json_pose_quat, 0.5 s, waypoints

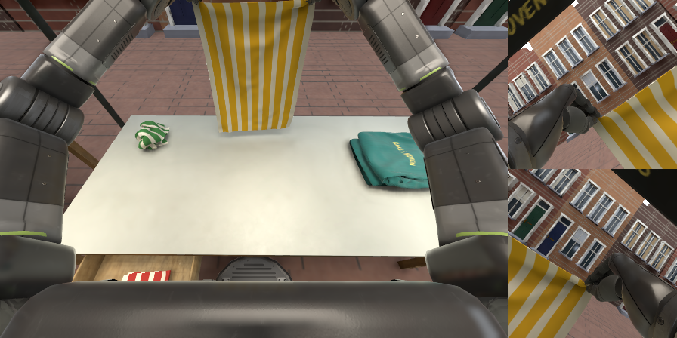R 742 -161 1339, 75 11 -65, 64 9 76, 0, tips 13 43 124, 22 50 126, 2 50 127, -13 47 122, -28 49 109. L 744 163 1339, 76 -11 -64, -64 9 -77, 0, tips 11 -43 123, 21 -47 124, 2 -48 126, -13 -47 122, -27 -49 109. Base. Head 0 54. Camera 70 0 1445, 58 0 -81, 0 -100 0
{"right": {"position": [0.742, -0.161, 1.339], "rotation": [0.274, 0.596, 0.685, 0.317], "gripper": 0.000, "thumb": [0.013, 0.043, 0.124], "index": [0.022, 0.050, 0.126], "middle": [0.002, 0.050, 0.127], "ring": [-0.013, 0.047, 0.122], "little": [-0.028, 0.049, 0.109]}, "left": {"position": [0.744, 0.163, 1.339], "rotation": [0.276, -0.593, 0.685, -0.320], "gripper": 0.000, "thumb": [0.011, -0.043, 0.123], "index": [0.021, -0.047, 0.124], "middle": [0.002, -0.048, 0.126], "ring": [-0.013, -0.047, 0.122], "little": [-0.027, -0.049, 0.109]}, "base": [0.000, 0.000, 0.000], "head": [0.001, 0.942]}

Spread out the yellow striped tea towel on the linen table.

{"right": {"position": [0.792, -0.162, 1.302], "rotation": [0.277, 0.595, 0.684, 0.318], "thumb": [0.019, 0.073, 0.109], "index": [0.019, 0.030, 0.117], "middle": [0.005, 0.038, 0.120], "little": [-0.028, 0.050, 0.109]}, "left": {"position": [0.794, 0.163, 1.303], "rotation": [0.278, -0.593, 0.684, -0.321], "thumb": [0.019, -0.072, 0.109], "index": [0.019, -0.031, 0.117], "middle": [0.005, -0.037, 0.120], "little": [-0.028, -0.049, 0.109]}, "head": [-0.001, 0.941]}
